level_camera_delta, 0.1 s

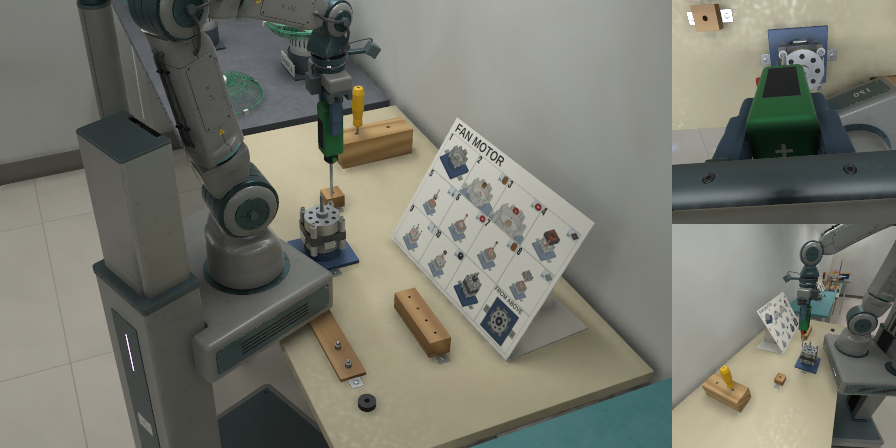R -18 814 1454, 1 100 0, 39 0 -92, 42. Base. Camera 1112, -1 59 81, 100 1 0

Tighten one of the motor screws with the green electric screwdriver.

R500499501500500500490 B500500500
